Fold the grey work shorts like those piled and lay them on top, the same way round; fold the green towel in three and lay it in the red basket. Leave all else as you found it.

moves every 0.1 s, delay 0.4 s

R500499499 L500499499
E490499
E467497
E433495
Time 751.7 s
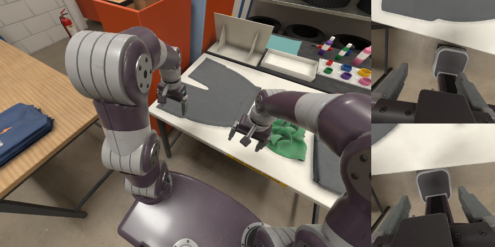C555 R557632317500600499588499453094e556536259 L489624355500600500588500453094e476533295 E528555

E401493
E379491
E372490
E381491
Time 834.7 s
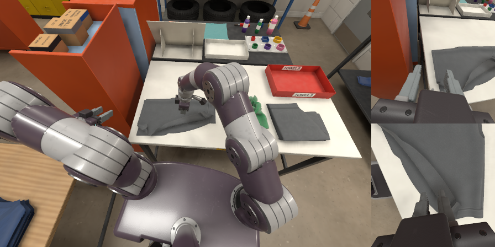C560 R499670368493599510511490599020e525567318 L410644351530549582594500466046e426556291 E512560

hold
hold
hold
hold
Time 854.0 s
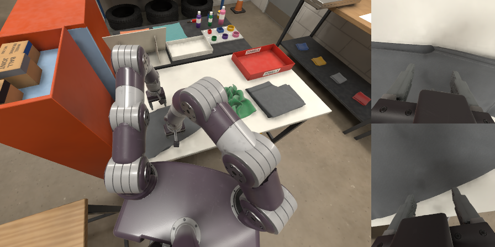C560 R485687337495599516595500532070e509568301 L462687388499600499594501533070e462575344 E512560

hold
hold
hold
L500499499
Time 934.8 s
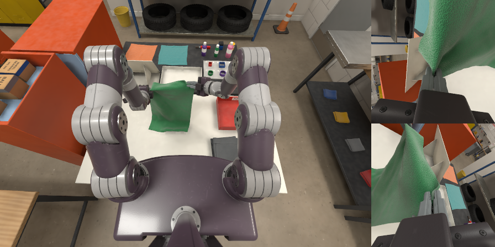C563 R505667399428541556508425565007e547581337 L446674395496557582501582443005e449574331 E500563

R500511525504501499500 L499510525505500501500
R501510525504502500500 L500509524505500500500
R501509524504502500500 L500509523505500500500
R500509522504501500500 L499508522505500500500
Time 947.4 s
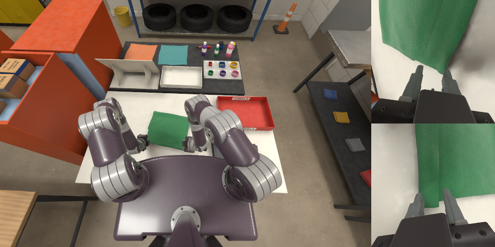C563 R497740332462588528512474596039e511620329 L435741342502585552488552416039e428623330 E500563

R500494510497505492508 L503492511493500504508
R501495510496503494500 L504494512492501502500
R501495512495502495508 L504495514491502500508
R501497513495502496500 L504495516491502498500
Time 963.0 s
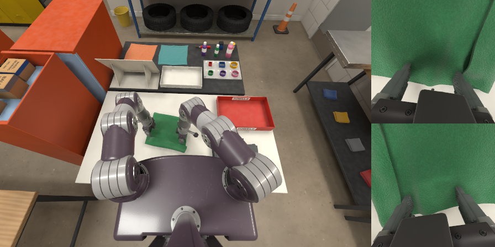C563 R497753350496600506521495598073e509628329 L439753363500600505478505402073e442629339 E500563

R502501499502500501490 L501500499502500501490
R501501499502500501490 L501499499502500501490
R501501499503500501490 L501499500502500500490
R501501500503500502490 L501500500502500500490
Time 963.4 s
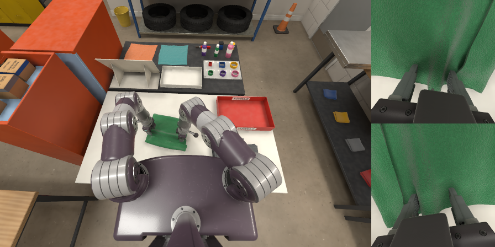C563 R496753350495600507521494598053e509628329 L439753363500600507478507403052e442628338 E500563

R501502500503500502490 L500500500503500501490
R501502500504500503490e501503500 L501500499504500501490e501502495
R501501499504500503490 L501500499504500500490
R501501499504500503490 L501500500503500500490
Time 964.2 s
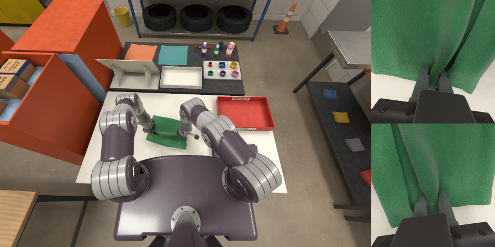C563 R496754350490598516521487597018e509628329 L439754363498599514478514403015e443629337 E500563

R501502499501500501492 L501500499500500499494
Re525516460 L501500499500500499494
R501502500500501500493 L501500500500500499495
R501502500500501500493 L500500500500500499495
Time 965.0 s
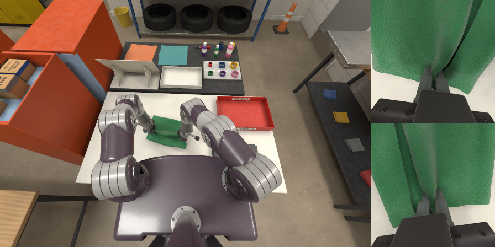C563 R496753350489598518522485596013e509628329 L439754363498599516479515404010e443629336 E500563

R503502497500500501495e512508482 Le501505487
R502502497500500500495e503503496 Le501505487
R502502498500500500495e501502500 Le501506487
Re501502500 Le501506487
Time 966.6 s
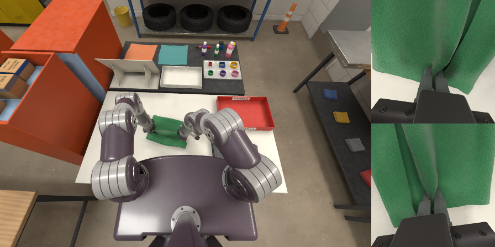C563 R496752350489598518522485596009e516631318 L439753363498599516479516404009e443628337 E500563

R501492499502500501500 L501492499504500500500
R501490499502500501500 L501490499504500501500
R501488500503500502500 L501488498505500501500
R501486500503500502500 L501486498506500501500
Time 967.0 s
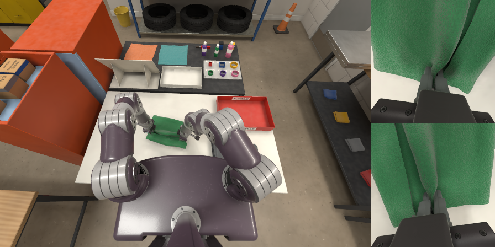C563 R497752350489598519522484596009e516630317 L439752363498598518478518404009e442626337 E500563

R501484500503500502500 L501484499506500501500
R501483500503500502500 L501482499505500501500
R502481500503500502500e517495475 L501481500505500500500
R502479500503500502500 L501479500505500500500
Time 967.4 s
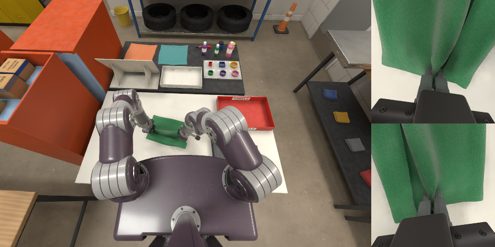C563 R497747350487596523523481596009e517626316 L439747363497597526478524406009e442622337 E500563

R502477500503500502500 L502478499505500501500
R504478500503500502500 L502477500505500501500
R504475502503499501500 L502475502505499500500
R504475503503499500500 L503474501504499499500
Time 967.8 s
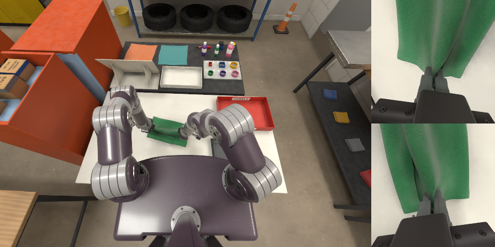C563 R496741350484595527523477595009e521623309 L439741363497595533478531408009e442616337 E500563

R504474505504499500500 L504473501503499499500
R506473506504499500500 L505473501503498499500
R507473507504498500500 L505474502503498500500
R508474508504498500500 L506474503503498500500
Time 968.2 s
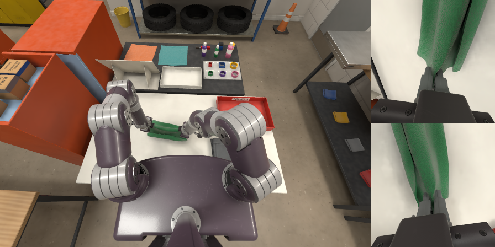C563 R498730351482594530523474594009e522613308 L440730363496592539478537410009e443607336 E500563

R508476508503498499500e505490498 L507476503503498499500e505480491
R508477509503498499500 L507478503502498498500
R510478509504498499500 L507479503502498497500
R511480510504498498500 L508480504501498497500
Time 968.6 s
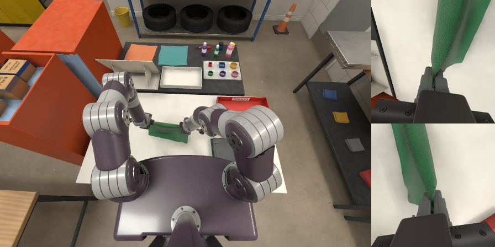C563 R500719354481592535520469593009e525604306 L442719365495590542481541411009e445597335 E500563

R511482510503498498500 L509481505501498498500
R511482511503498498500 L509482505501498498500
R511484511503499498500 L509484505502498498500
R512485510503499498500 L509485504501499498500
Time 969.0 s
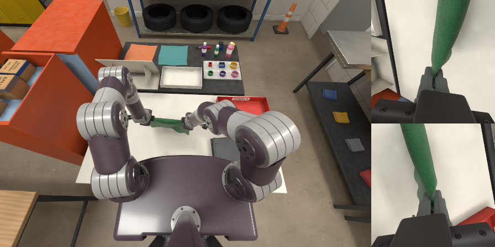C563 R503710358482591538517465592009e528597305 L444710367497589545485544411009e447589332 E500563

R511486510503498498500 L509486505501499498500
R510488509503498498500 L509488504501498498500
R510490509503499499500 L508490504501498498500
R509491507503499499500 L507491503
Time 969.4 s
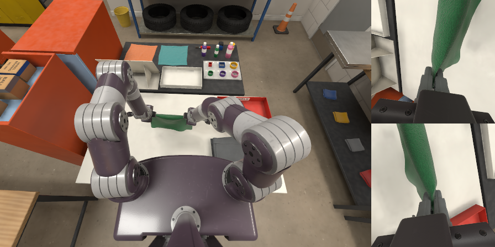C563 R507703363483590541514461591009e531593304 L448703369499589546489545412009e450583331 E500563

R506494504 L505494502501500499500
hold
R502499500
hold
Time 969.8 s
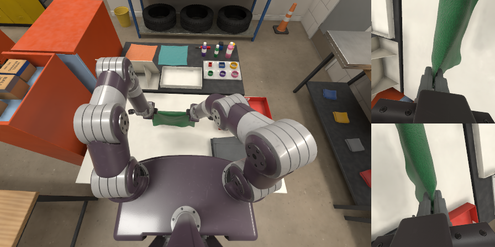C563 R510699366484589544511458590009e533590304 L451699371500589546492546412009e452579330 E500563

hold
hold
hold
hold
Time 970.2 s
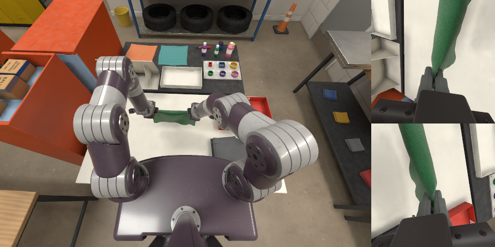C563 R511699367484588544511457590009e533590305 L452699372501588547492547412009e452579330 E500563

hold
hold
hold
hold
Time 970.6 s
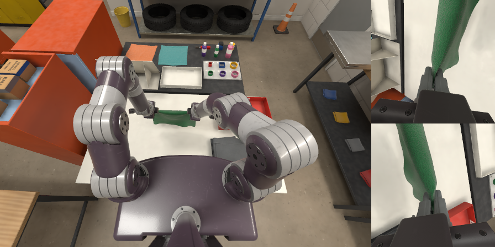C563 R511699367484588544511457590009e533590305 L452699372500588547492547412009e452579330 E500563

hold
hold
hold
hold
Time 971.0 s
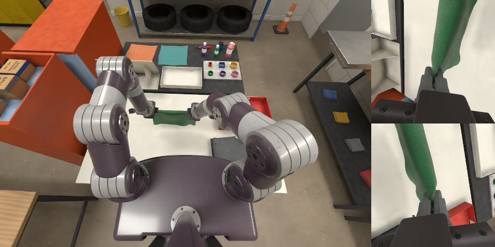C563 R511699367484588544511457590009e533590304 L452699372500588547492547412009e452579330 E500563

hold
hold
hold
hold
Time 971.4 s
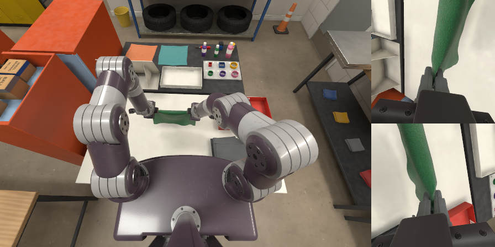C563 R511699367484588544511457590009e533590305 L452699372500588547492547412009e452579330 E500563

hold
hold
hold
hold
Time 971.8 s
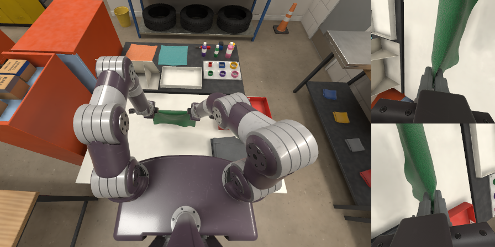C563 R511699367484588544511457590009e533590305 L452699372500588547492547412009e452579330 E500563

hold
hold
hold
hold
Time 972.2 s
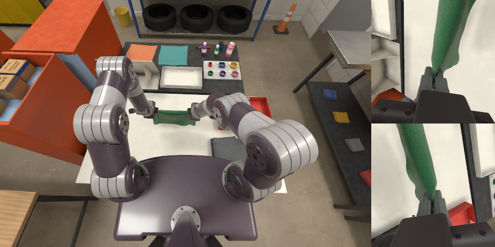C563 R511699367484588544511457590009e533590305 L452699372500588547492547412009e452579330 E500563

hold
hold
hold
hold
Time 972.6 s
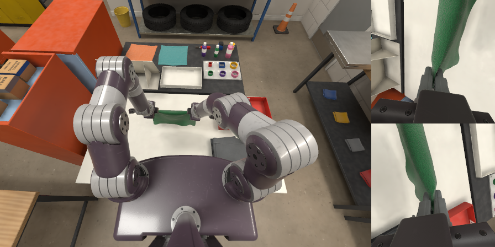C563 R511699367484588544511457590009e533590305 L452699372500588547492547412009e452579330 E500563

hold
hold
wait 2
B500499500
B501492500
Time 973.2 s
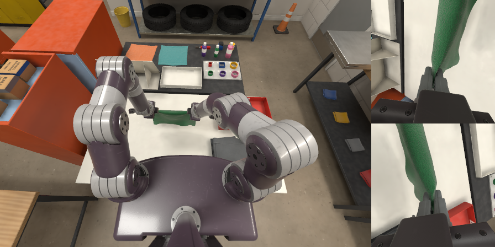C563 R511699367484588544511457590009e533590305 L452699372500588547492547412009e452579330 E500563

B503481500
B504468500
B506456499
L505498499500499501500 B507446499
B508440499
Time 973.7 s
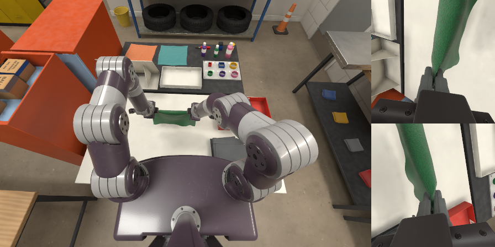C563 R512698367485588544511457590009e536590305 L453699372501588547492547412009e455579330 E500563

L501499499 B508437499
B509437499
B508439499
B508445499
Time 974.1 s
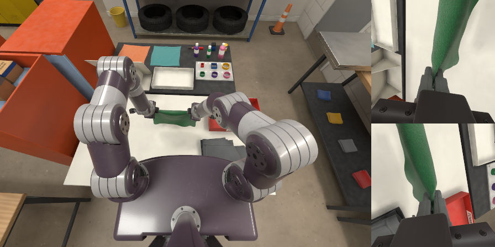C563 R511699367484588544511457590009e533590305 L452699372500588547492547412009e453579330 E500563

B507452499
B505462499
B503475500
B502488500
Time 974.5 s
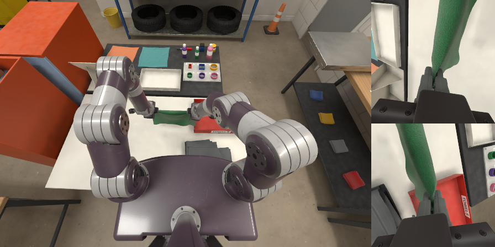C563 R510699367484588544511458590009e532590305 L451699371500588547492547412009e451579329 E500563

hold
hold
hold
hold
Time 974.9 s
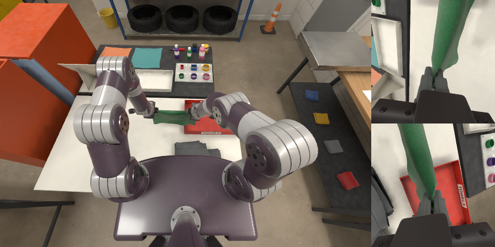C563 R509699367483588544511458590009e530590305 L450698371499588547492547412009e449579329 E500563

hold
hold
R501499499
hold
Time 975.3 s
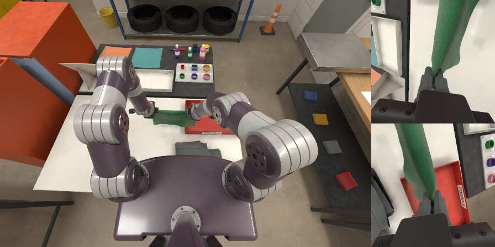C563 R511699367484588544511457590009e534590305 L452699372500588547492547412009e453579330 E500563

hold
R500499499
hold
R501499499
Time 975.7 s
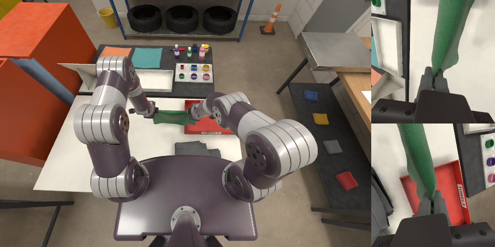C563 R511699367484588544511457590009e533589305 L452699372500588547492547412009e452579330 E500563

hold
hold
hold
hold
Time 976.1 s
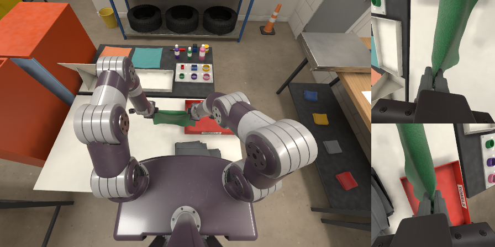C563 R511699367484588544511458590009e533590305 L452699372500588547492547412009e452579330 E500563

hold
hold
hold
hold
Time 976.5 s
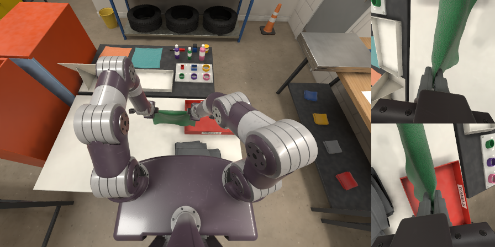C563 R511699367484588544511458590009e533590305 L452699372500588547492547412009e452579330 E500563

hold
hold
hold
hold
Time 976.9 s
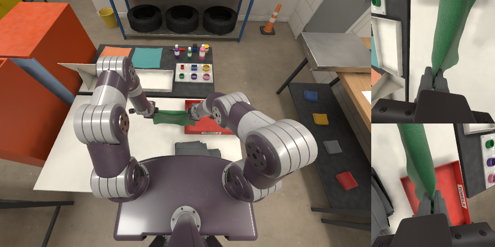C563 R511699367484588544511458590009e533590305 L452699372500588547492547412009e452579330 E500563

R506499504501500499500 L505499503501500499500
R511499510502500498500e503501508 L510499508
R514499513503500498500e503499513 L514499510501499498500e505502502
R516499515503500498500e504500512 L515499512502499497500
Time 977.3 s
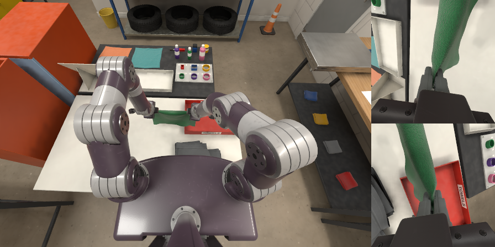C563 R511699367484588544511458590009e533590305 L452699372500588547492547412009e452579330 E500563

R518499515503500497500e505500513 L516499512502500497500e504503500
R519498516503500496500e506499515 L518498512502500498500
R521498517503500496500e507501514 L520498513502500497500
R523499518503500497500e508502514 L521499515502500497500
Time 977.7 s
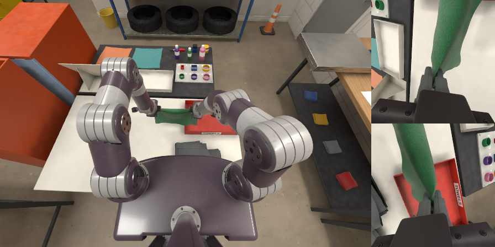C563 R515700372486588546510455589009e534590309 L457699376502588548494548413009e455581330 E500563

R523499518503499497500e509503513 L522499515502500497500
R524499518504499496500e510503512 L523498515503499496500
R526498518504500496500e511505509 L524498516503499496500e506504502
R527498518504500496500 L525498516502500496500e513507506
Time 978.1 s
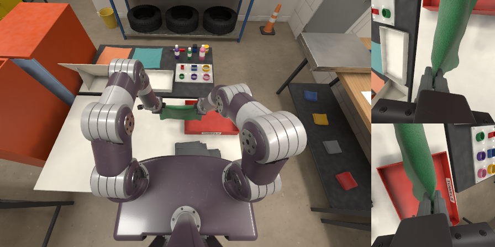C563 R524699380490587549508452587009e537590315 L465699382505586550496550414009e460583331 E500563

R528498518504500496500 L527499516502500496500
R529499518504500496500 L528499516503499496500
R531500517503501496500 L529499516503500496500
R533499517503501496500 L531499516503501496500
